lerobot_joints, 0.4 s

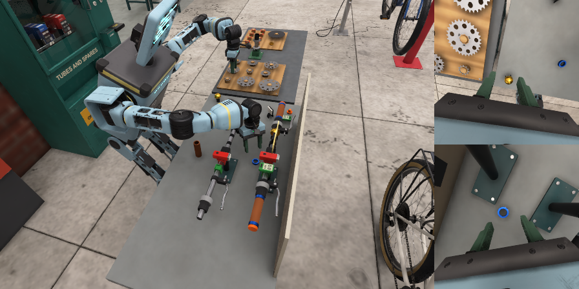R joints 121 8 -100 55 -95 87 98, 658 -107 96, 12 -19 -97, -76 -64 3, 59. L joints 153 72 -111 114 -75 95 43, 432 374 219, 1 -3 -100, 2 -100 3, 46. Torso joints 388. Base. Camera 804 -928 987, -26 65 -72, 95 31 -6
{"right_j1.pos": 121.1, "right_j2.pos": 8.0, "right_j3.pos": -100.4, "right_j4.pos": 55.5, "right_j5.pos": -94.8, "right_j6.pos": 86.7, "right_j7.pos": 97.6, "right_grip.pos": 53, "left_j1.pos": 152.7, "left_j2.pos": 71.6, "left_j3.pos": -111.0, "left_j4.pos": 114.1, "left_j5.pos": -74.8, "left_j6.pos": 95.1, "left_j7.pos": 42.5, "left_grip.pos": 42, "t1.pos": 388.4, "forward.pos": 0.0, "left.pos": 0.0, "turn_left.pos": 0.0}

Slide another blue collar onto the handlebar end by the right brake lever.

{"right_j1.pos": 115.6, "right_j2.pos": 3.0, "right_j3.pos": -102.3, "right_j4.pos": 45.2, "right_j5.pos": -97.8, "right_j6.pos": 82.1, "right_j7.pos": 103.5, "right_grip.pos": 53, "left_j1.pos": 153.1, "left_j2.pos": 71.4, "left_j3.pos": -111.2, "left_j4.pos": 114.2, "left_j5.pos": -75.3, "left_j6.pos": 96.1, "left_j7.pos": 42.2, "left_grip.pos": 42, "t1.pos": 388.4, "forward.pos": 0.0, "left.pos": -0.2, "turn_left.pos": 0.0}
